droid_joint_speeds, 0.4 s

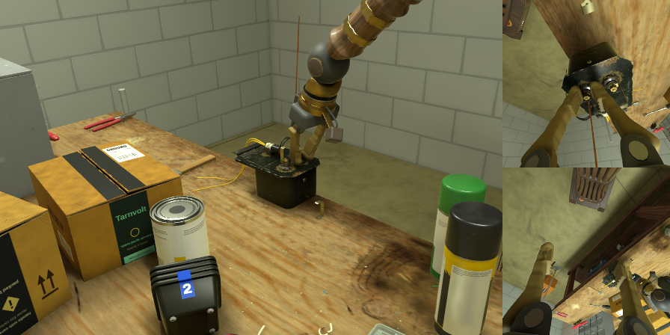R joints 130 10 80 98 128 84 -99, 363 22 379, 0 0 -100, 0 100 0, 100. L joints 115 39 29 89 -60 -27 -8, 562 298 98, 29 -21 -93, 56 83 0, 14. Torso joints 459. Camera 322 1119 468, 36 -83 -42, -93 -37 -6

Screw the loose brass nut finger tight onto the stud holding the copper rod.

[0.00, -0.01, 0.00, -0.01, 0.00, 0.00, 0.00, 0.00, 0.22, -1.01, -0.87, 0.18, 0.31, 0.56, 1.94, 0.75, 0.000]
